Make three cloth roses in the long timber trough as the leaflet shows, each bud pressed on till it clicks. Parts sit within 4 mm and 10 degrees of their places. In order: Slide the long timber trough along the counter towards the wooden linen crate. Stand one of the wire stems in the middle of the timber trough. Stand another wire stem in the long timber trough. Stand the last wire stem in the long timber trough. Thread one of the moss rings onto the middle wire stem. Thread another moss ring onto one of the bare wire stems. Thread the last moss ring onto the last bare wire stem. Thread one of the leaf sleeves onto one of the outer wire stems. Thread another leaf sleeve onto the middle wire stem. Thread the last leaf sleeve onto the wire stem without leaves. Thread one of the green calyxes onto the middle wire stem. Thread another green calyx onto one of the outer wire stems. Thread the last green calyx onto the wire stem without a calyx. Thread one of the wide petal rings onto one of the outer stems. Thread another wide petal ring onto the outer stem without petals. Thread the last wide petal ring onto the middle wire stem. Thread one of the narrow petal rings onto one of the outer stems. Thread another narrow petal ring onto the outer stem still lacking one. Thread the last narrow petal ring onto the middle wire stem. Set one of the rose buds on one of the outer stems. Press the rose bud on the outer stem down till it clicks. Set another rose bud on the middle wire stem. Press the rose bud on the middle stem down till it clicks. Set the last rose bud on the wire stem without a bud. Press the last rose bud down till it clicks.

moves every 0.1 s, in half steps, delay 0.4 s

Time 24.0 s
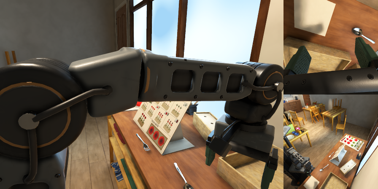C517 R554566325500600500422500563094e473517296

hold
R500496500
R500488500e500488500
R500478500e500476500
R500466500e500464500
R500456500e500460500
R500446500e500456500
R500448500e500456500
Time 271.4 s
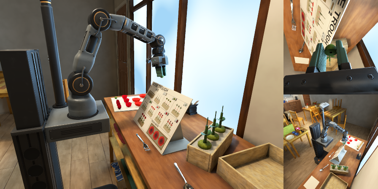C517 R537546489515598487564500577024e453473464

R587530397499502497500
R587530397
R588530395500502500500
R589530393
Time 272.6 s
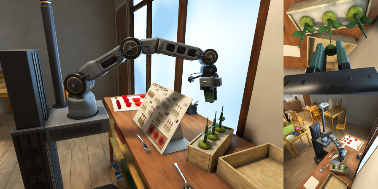C517 R586564429515598486567500574024e493508445

hold
R500504500
R501508498
R502510496
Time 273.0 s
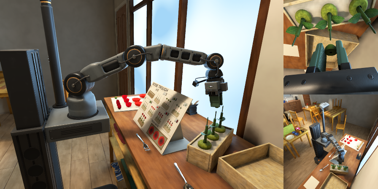C517 R588567426516598486567500574024e495512443

R504510497
R503512499
R500512500
R500512500
R500510500
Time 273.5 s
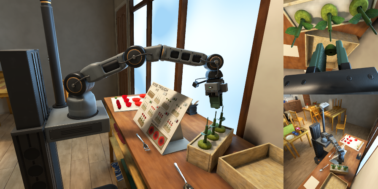C517 R588568426515598486567500574024e496514443

R500512500
R500500500
hold
hold
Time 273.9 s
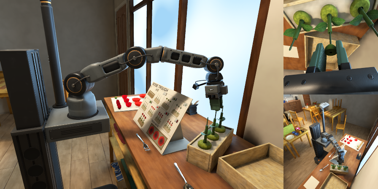C517 R588571426516598486567500574024e496514443

hold
hold
hold
R499492502
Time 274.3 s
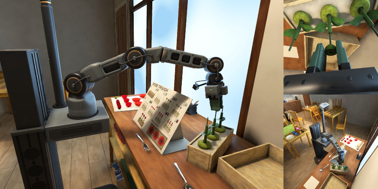C517 R588571426516598486567500574024e496514443

R499484502
R497478501
R496482503
R498490504
R499498502
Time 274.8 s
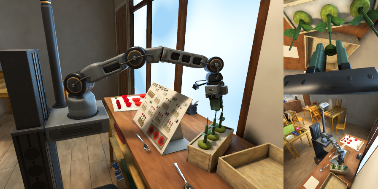C517 R588569426516598486567500574024e496514443

hold
hold
hold
R500504500
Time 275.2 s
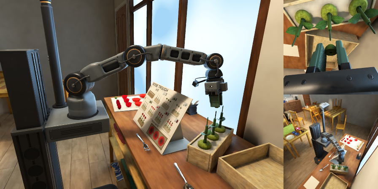C517 R588567426516598486567500574024e496512443

R500508500
R500512500
R500512500
R500512500
R500512500
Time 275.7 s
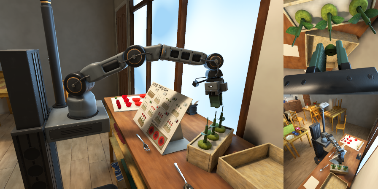C517 R588567426516598486567500574024e496513443

R500512500
R500510500
R500510500
R500512500
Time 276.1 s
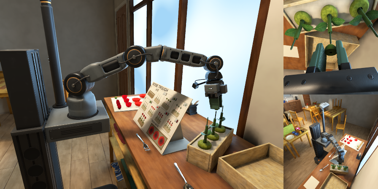C517 R588569426515598486567500574024e496513443

R500512500
R500510500
R500510500
R500512500
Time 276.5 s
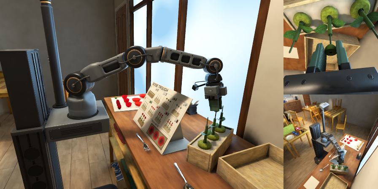C517 R588572426516598486567500574024e496514443

R500512500
R500510500
R500510500
R500512500
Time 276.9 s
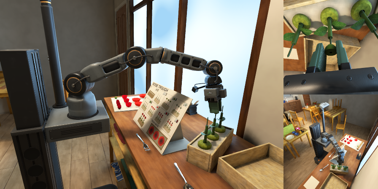C517 R588575426516598486567500574024e496514443

R500512500
R500512500
R500512500
R500512500502500501514
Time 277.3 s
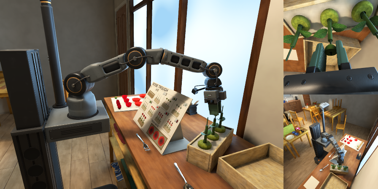C517 R588577426516598486567500574024e496515443

hold
R500500500500500500500
hold
hold
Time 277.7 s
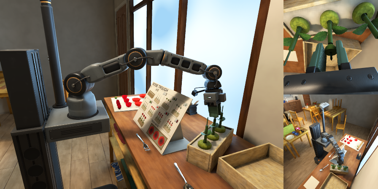C517 R588579426515598486567500574024e497516443

hold
hold
hold
R500480500
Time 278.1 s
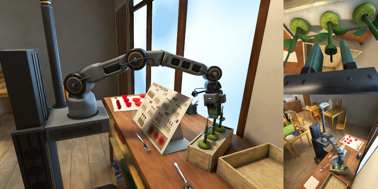C517 R588580426515598486567500574038e497516443

R499458502
R493442512500496500500
R488442527500492500500
R478446554500486500500
R470452577500482500500
R464458589500478500500
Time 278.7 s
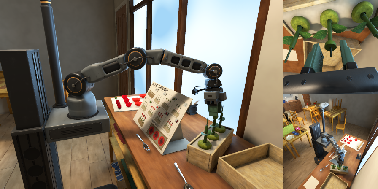C517 R588574427515598486567500574038e496513444

R462464593500476500500
R461468595500476500500
R463468596500476500500
R461468595500476500500
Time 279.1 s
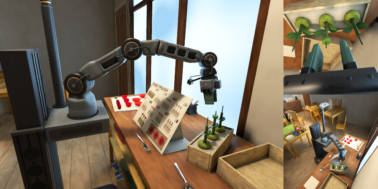C517 R583563439517598488559500581038e489500450

R461468595500476500500
R463468591500476500500
R467472587502478501500
R473478567502482501500
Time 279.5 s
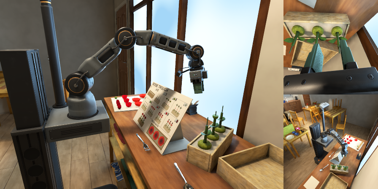C517 R575556459520598491544500590038e480490457

R482484547500488500500
R490490524500494500500
hold
hold
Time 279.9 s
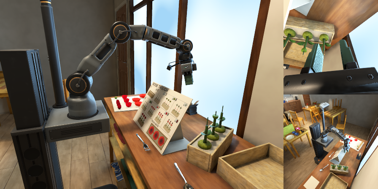C517 R567550477521598494528500596038e474486463

hold
B497500500
B489500500
B476500500
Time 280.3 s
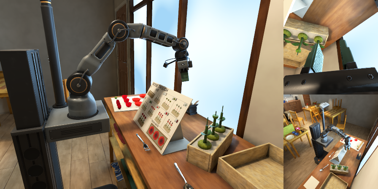C517 R565549482521598495524500597038e473485464

B463500500
B452500499
B444500499
R500500500 B438500499
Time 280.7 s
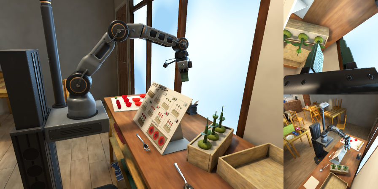C517 R563549481521598495525500597038e469485462

B433500499
B433500499
B434500499
B439500499
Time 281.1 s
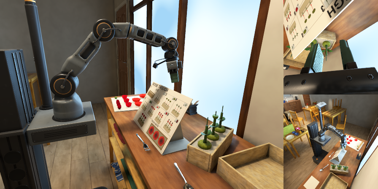C517 R544549473521598495525500597038e448485454

B447500499
B456500499
B467500499
B480500499
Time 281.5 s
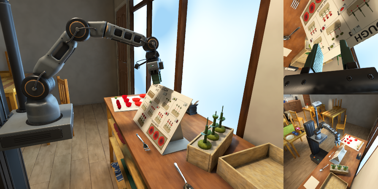C517 R521549464521598495525500597038e429485447

B492500501
B499500505
B501500513
B501500522
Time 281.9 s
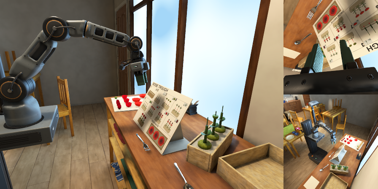C517 R502548456521598495525500597038e409485439

B500500531
R499500502 B500500539
R499500502500498500500 B500500546
B501500553
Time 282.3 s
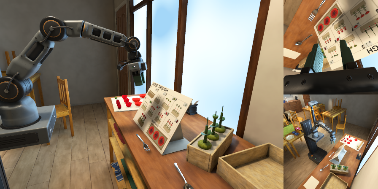C517 R501549459521598495523500597038e409485441

R499500502 B500500559
R499500502 B500500565
B500500570
B500500575
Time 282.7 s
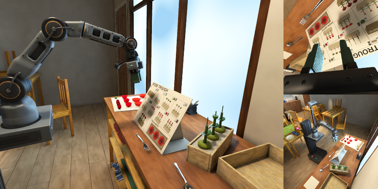C517 R495549477522598498511500599038e406485449

B500500579
B500500583
B500500585
B500500587
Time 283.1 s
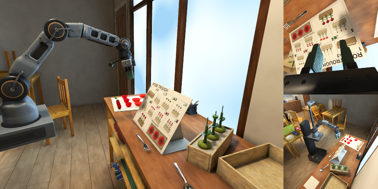C517 R482549505522598502492500600038e399485460

R498500501 B500500588
B500500587
B500500586
B500500585
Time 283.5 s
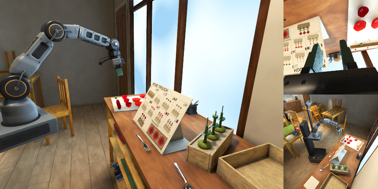C517 R458549535520598507468500595038e389485472

B500500583
B500500579
R502498500 B500500575
B500500570
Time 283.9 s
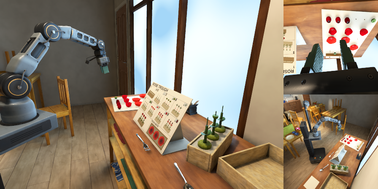C517 R427549559518598512446500584038e375485480

B500500565
B500500558
R502500500 B500500552
B500500544
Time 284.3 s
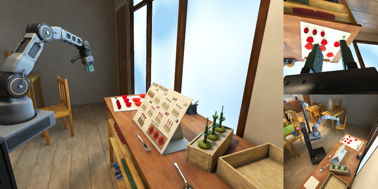C517 R394549574515598516428500570038e362485485

B500500537
R502500498 B500500529
B500500521
R502500500 B500500512
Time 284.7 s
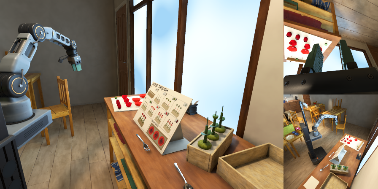C517 R369549579512598518418500557038e352485487

R502500500 B502500504
B513500500
B528500499
B541500499
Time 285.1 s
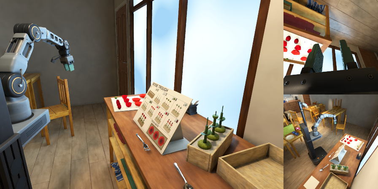C517 R357549580511598519414500550038e348485487

B544500499
B538500499
B522500500
R501498496 B508500498
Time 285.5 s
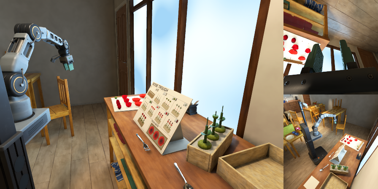C517 R356548588511598519413500550038e347485497

B504500492
B507500483
B512500473
R502502502 B516499465
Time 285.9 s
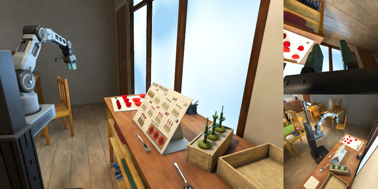C517 R355549601511598519413500550038e346485507

R502498498500502500500 B520499457
B523499451
B527499445
R502500500 B530498437
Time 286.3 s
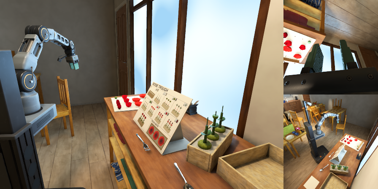C517 R363549604512598518416500555038e350485512

B533498431
B535498427
R502500500 B537497424
B539497418
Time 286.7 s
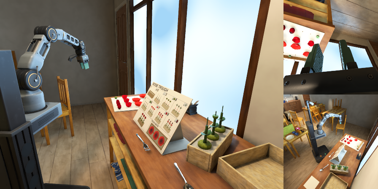C517 R383549608514598517424500565038e358485518

B540497416
B541497416
B541496414
B542496413
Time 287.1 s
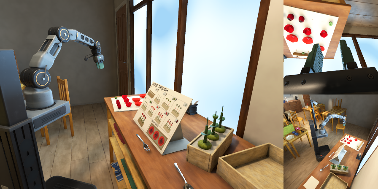C517 R423549611518598513442500582038e379485530

B541496415
B540497419
B539497421
B537497424
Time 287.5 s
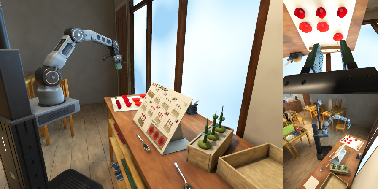C517 R463549603520598508464500593038e401485536

B535497426
B533497432
B530498439
B527498446
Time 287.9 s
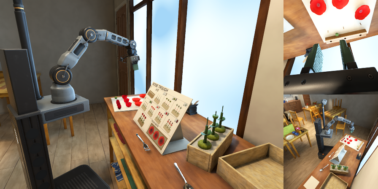C517 R499549587521598503488500599038e422485537

R497500500 B524498452
B520498458
R499500502 B516499467
B512499474
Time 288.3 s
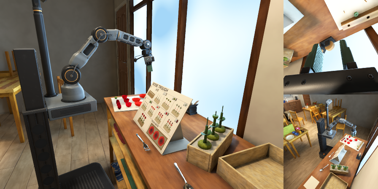C517 R524549568522598499507500600038e438485534

R499498502 B509499481
B504499489
R499500502
hold
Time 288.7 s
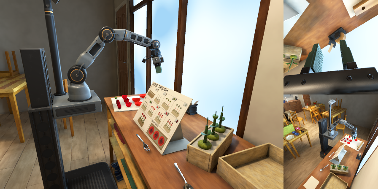C517 R537549555521598496518500598038e447485531

hold
hold
hold
hold
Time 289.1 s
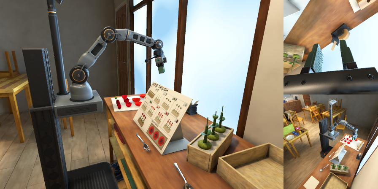C517 R539549552521598496521500598038e448485531

hold
R502520517500496500505 B500500500
R501540538500490500500
R503564559500486500500
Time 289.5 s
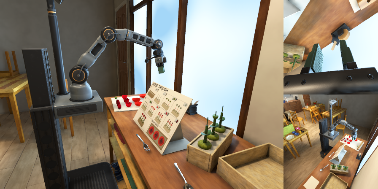C517 R540549552521598496521500598038e448485531

R504576569500482500500
R504584576500480500500
R506584577501480498500
R505584579501480498500
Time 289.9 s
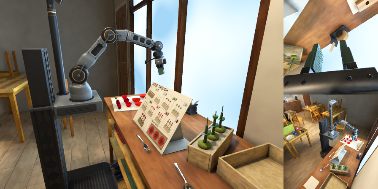C517 R540554557521598496517500599043e450488534

R504584576500480500500
R505584579500480500500
R505584579501480498500
R506584577501482498500
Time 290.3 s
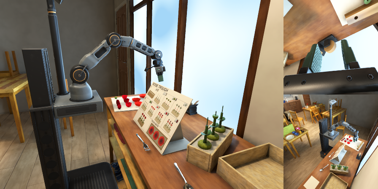C517 R541572573522598499503500600043e456497542

R505584575501482498500
R505584572501482498500
R505578563501484498500
R503566546500488500500
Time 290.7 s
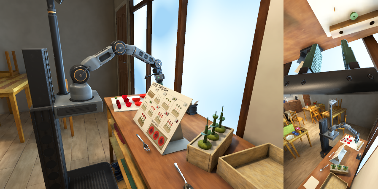C517 R541590589522598502488500599043e462511551

R502550529502492501500
R502526513
hold
hold
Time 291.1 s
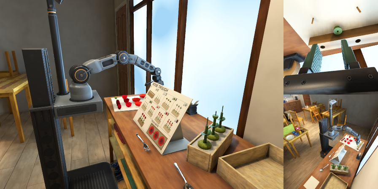C517 R542607603522597505477501597043e465528559

hold
hold
R501514498
R503528499
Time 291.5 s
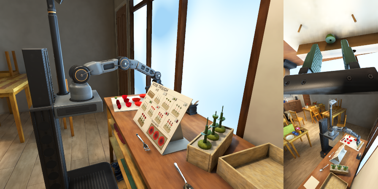C517 R542611606521598506474500597043e465532559

R503538499
R500538500
R500534500
R500530500
R500518500
